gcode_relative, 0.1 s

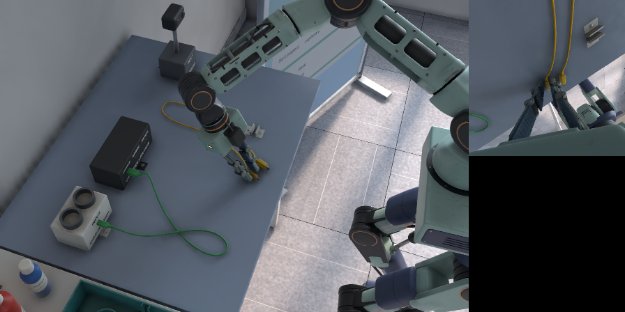R 490 39 29, -40 -7 -91, -32 -92 22, 17. Base. Camera 316 782 1077, 17 -59 -79, -96 -28 0

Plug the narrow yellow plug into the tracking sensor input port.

G91 G1 X0.0 Y0.0 Z0.0 A0.0 B0.0 C0.0 S0.1
